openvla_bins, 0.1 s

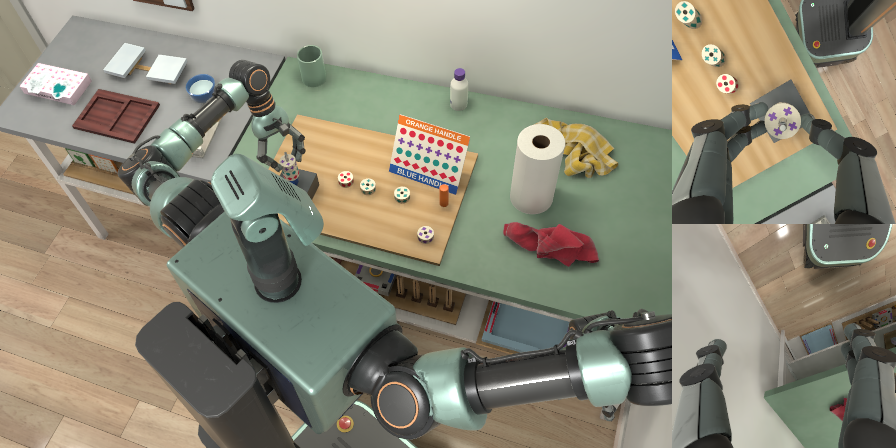R 447 309 1375, 12 55 83, -72 -53 45, 126, tips 0 -75 146, 12 74 147, -12 74 147. L -119 -153 1762, 31 73 61, -80 54 -24, 34, tips 0 26 145, 12 -25 146, -12 -25 146. Base. Camera 1516, -12 -55 -83

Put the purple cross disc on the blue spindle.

128 128 128 128 128 128 255 128 128 128 128 128 128 128 128 128 128 128 128 128 128 128 86 128 130 128 128 126 128 128 127 128 128 128 128
